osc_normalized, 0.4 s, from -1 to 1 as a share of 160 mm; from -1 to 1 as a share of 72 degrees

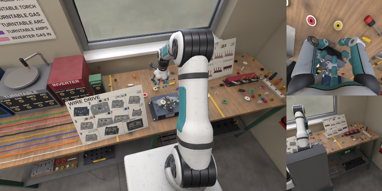R 629 -101 970, 0 0 -100, -37 -93 0, 46, tips 0 -31 147, 29 -10 147, 18 25 146, -18 25 146, -29 -9 147. Base. Camera 15 171 1701, 59 -14 -80, -23 -97 0

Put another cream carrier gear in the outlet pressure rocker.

[0.002, 0.001, -0.001, 0.000, 0.000, 0.000, 0.41, 0.000, 0.000, 0.000, 0.000, 0.000, 0.000, 0.000, 0.000, 0.000, 0.000, 0.000, 0.000, 0.000, 0.000, 0.000, 0.011, -0.533, 0.001]
